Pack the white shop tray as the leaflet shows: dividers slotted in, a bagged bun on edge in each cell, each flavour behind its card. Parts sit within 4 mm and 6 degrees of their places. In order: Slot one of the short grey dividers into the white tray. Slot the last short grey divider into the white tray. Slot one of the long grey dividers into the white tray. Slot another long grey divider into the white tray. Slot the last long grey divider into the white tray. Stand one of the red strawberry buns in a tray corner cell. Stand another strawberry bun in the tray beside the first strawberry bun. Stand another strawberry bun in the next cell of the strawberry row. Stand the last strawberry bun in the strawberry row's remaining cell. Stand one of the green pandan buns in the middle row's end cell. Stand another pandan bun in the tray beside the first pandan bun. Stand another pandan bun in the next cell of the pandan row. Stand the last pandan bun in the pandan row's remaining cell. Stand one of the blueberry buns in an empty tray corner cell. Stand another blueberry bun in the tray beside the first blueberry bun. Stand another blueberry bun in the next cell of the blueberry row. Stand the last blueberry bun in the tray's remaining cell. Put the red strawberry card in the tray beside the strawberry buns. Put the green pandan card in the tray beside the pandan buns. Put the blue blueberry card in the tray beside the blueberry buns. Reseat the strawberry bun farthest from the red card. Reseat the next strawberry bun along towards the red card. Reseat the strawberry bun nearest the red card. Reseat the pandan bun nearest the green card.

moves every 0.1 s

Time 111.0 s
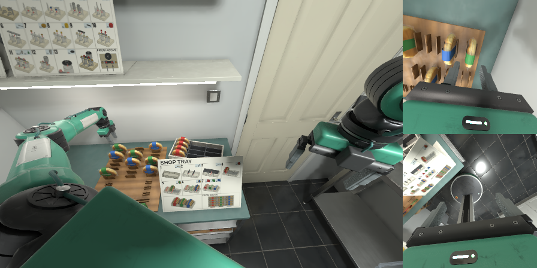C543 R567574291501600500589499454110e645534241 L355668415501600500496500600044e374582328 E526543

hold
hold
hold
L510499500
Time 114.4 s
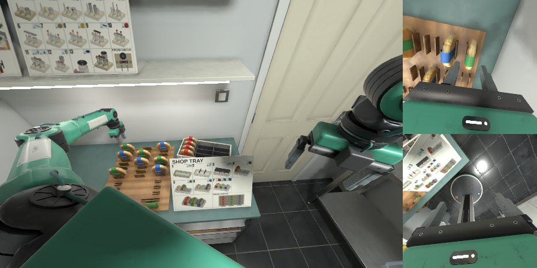C543 R567574291501600500589499454110e645534242 L370670416501600500496500600044e374582328 E526543

hold
hold
L503508498500500500497
R498499498 L502520498
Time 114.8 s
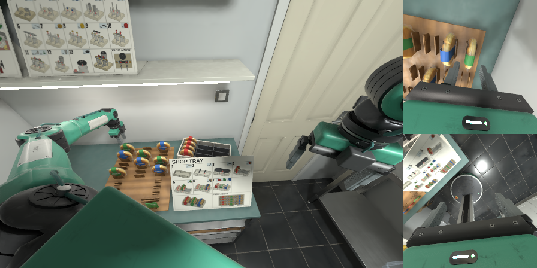C543 R567574291500600500589500454110e644534241 L370671416501600500496500600041e373583328 E526543

L502526499
L500526499
L501523499
L502517498
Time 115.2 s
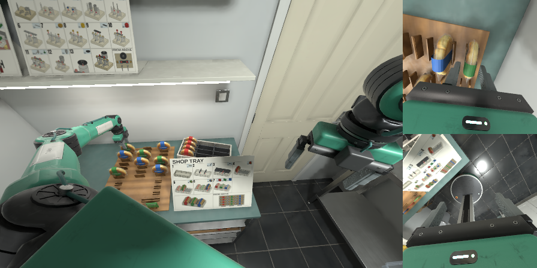C543 R567574291501600500589499454110e645534241 L371682416501600500496500600041e379590330 E526543

L502508498500500501497
hold
hold
L500499498501500500477
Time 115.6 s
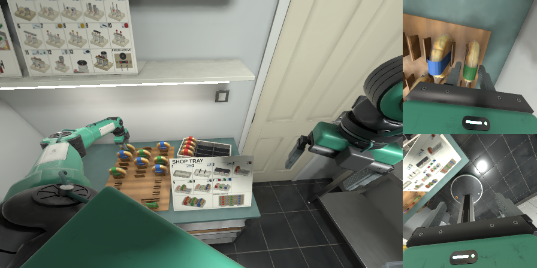C543 R567574291501600500589499454110e644534242 L371685416500600500496500600038e380592331 E526543

hold
L500498498500500500500
hold
L501496498
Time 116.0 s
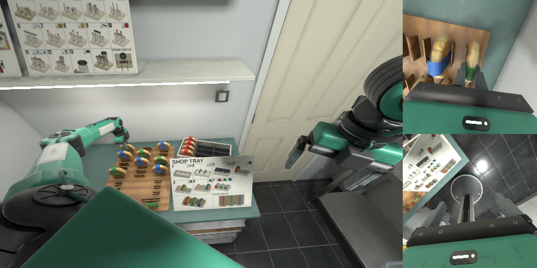C543 R567574291501600500589499454110e645534242 L371685416500600500496500600017e380591331 E526543

L501488498
L500479498
L500471499
L504468499
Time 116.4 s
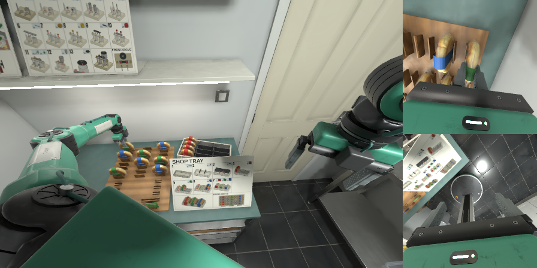C543 R567574291501600500589499454110e645534241 L371679416500600500496500600017e376587329 E526543

L514467499
L526467500500501500500
L537471501500502500500
L546476501500503500500
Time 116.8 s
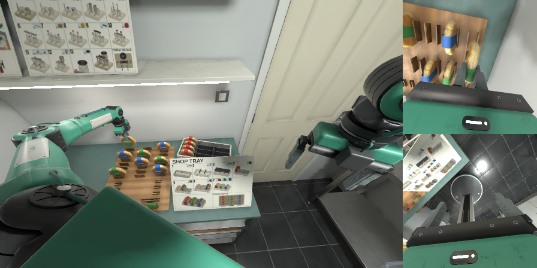C543 R567574291501600500589499454110e645534242 L381664417500600500497500600017e372581327 E526543

L550480501500503500500e505496507
L551483501500503499500e508499509
L552486502500503499500e512503512
L552488502
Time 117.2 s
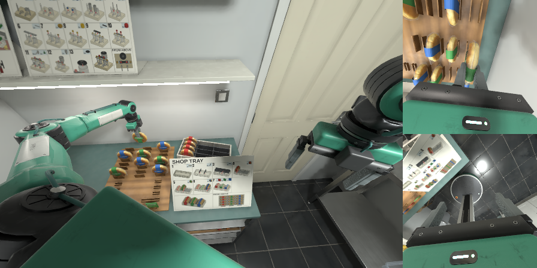C543 R567574291501600500589499454110e645534242 L403657417500600501502499600017e374580330 E526543

L553489502500502500500
L553489502500503500500
L553490502500503500500
L553490503500503500500
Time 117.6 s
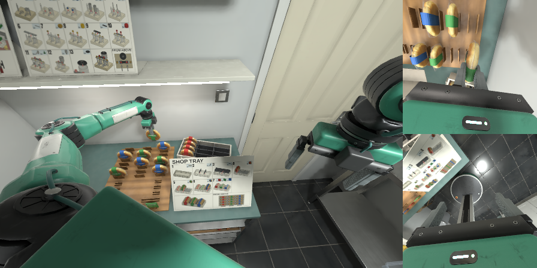C543 R566574291501600500589499454110e644534242 L426653418500600500505500600017e382583336 E526543

L552492503500503500500
L553492503500503500500
L553493502500503500500e531505520
L553493503500503499500
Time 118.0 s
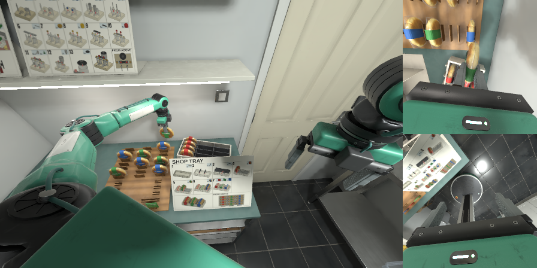C543 R566574291501600500589499454110e644534242 L449650420500600500510500600017e394586343 E526543

L553493503500503500500
L553494503500503500500
L553495503500503500500
L552496503500503500500
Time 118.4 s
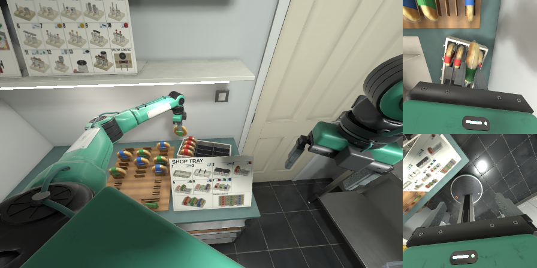C543 R566574291501600500589499454110e644534242 L469648421500600500514500599017e409588350 E526543

L553498502501503500500
L553499502501503500500
L553501503500503500500
L552505503500502500500e552499509
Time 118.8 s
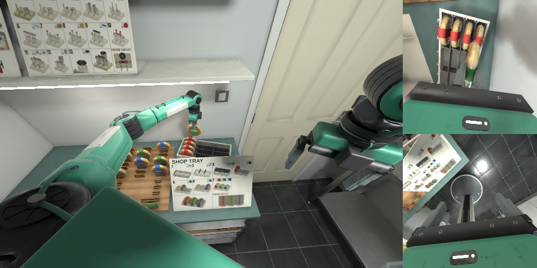C543 R566574291501600500589499454110e644534242 L495648422500600500519500598017e429590355 E526543

L546510503501502500500
L539514502501502500500
L526517500
L512516499501501500500
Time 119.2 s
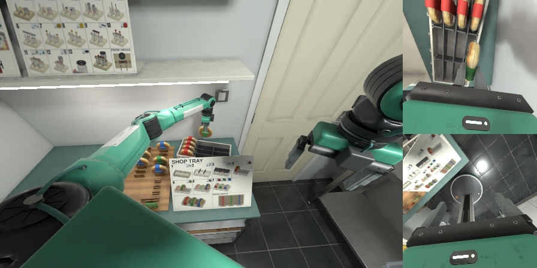C543 R566574291501600500589499454110e643534242 L512654423500600500521500598017e446591356 E526543

L503510499
hold
hold
hold
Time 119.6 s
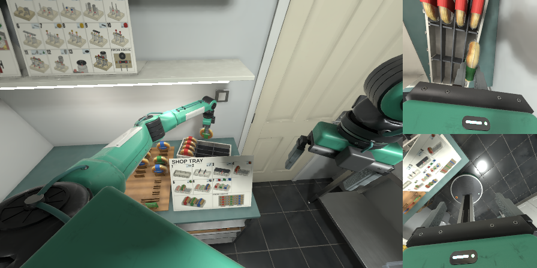C543 R566574291501600500589499454110e644534242 L513657423500600501522500598017e448592356 E526543

hold
hold
L498499499
L497499499
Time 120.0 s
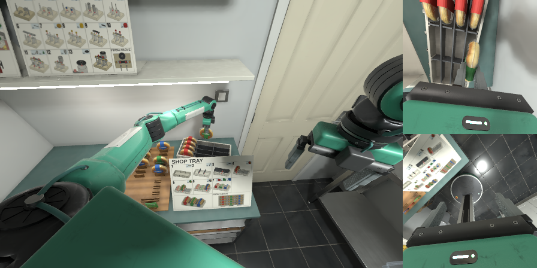C543 R566574291500600500589499454110e644534242 L512657423500600501522499598017e447592356 E526543

hold
hold
hold
hold
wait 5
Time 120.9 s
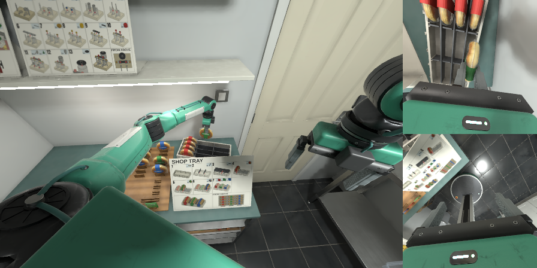C543 R566574291501600500589499454110e644534242 L512657423500600501522499598017e447592356 E526543

hold
hold
hold
hold
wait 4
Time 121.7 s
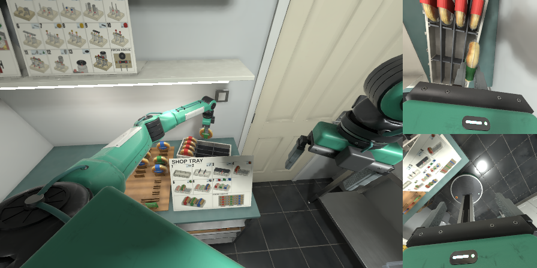C543 R566574291501600500589499454110e644534242 L512657423500600501522499598017e447592356 E526543

hold
hold
hold
hold
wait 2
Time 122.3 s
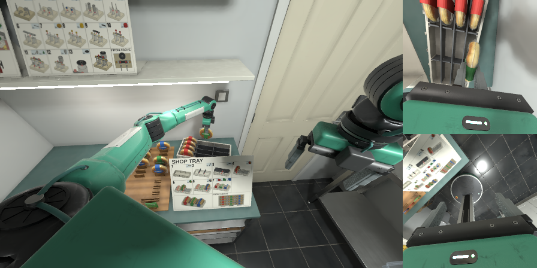C543 R566574291501600500589499454110e644534242 L512657423500600501522499598017e447592356 E526543

hold
hold
hold
hold
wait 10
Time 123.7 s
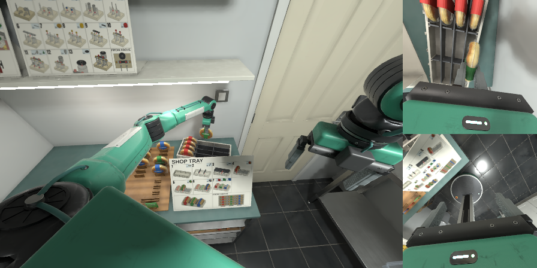C543 R566574291501600500589499454110e644534242 L512657423500600501522499598017e447592356 E526543

L501507497498500500500
L502516496497500500500
L502525496498500500500
L501530497
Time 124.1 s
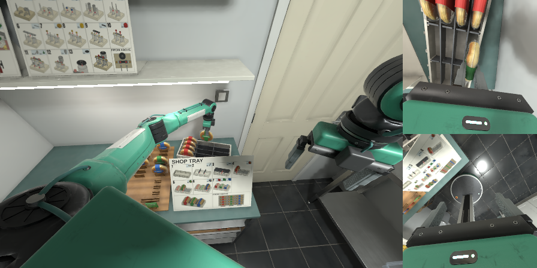C543 R566574291501600500589499454110e644534242 L513664423500600497522502597017e451595355 E526543

L499533498
L500532498500500500505
L499528498
L499521498
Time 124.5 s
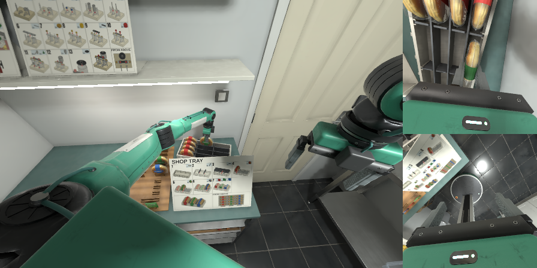C543 R566574291501600500589499454110e644534242 L513677423500600497522503597022e459600352 E526543

L500513498501500500497
L500509498
L499504498
hold
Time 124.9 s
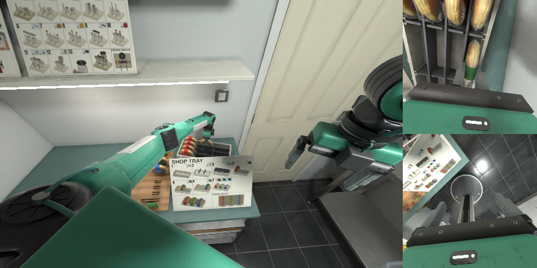C543 R566574291501600500589499454110e644534242 L513684423500600497522503597020e462601350 E526543

hold
L499499498500500500512
hold
hold
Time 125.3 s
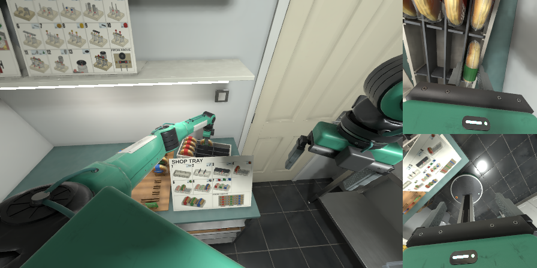C543 R566574291501600500589499454110e644534242 L513684423500600497522503597032e462601350 E526543

hold
L499496498
L499487498
L498477498
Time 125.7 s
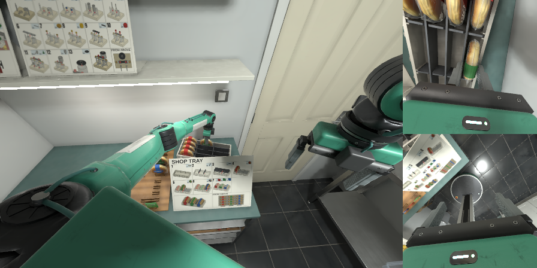C543 R566574291500600500589500454110e644534242 L513680423500600497522503597032e460601351 E526543

L496470498e484488507
L492468497
L480468495500498500500
L468471492
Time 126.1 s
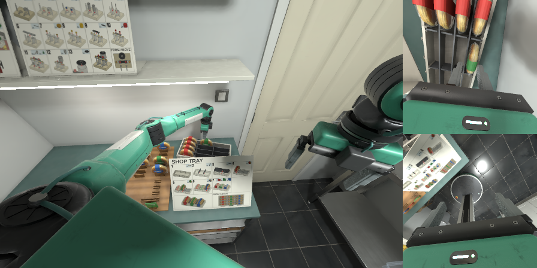C543 R566574291500600500589500454110e643534242 L507667422499600498520502598032e447596354 E526543

L457477489500497499500
L450482488500496499500
L447486488499496500500
L447489488499497500503
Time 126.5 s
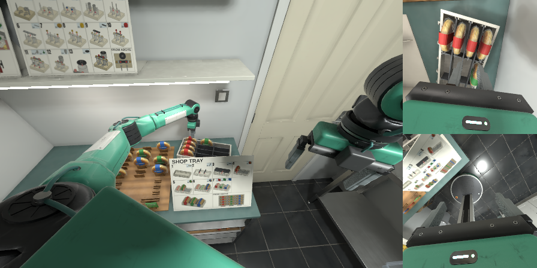C543 R566574291501600500589499454110e644534242 L487660418500600498516502599034e424595353 E526543

L448492487500497500500
L448494487500496500503
L448494487500496500500e459490485
L447494487500496500503e460487484
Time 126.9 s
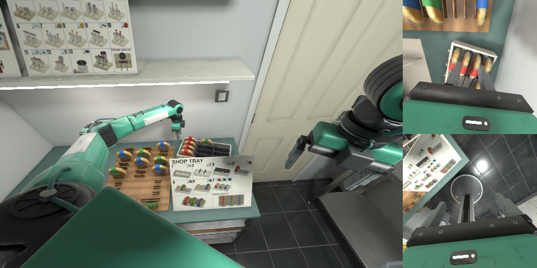C543 R566574291500600500589499454110e644534242 L463658413500600499510501599041e402592346 E526543

L448495487500496500500
L447497487500497500503
L448497487500497500500
L448498487500496500500
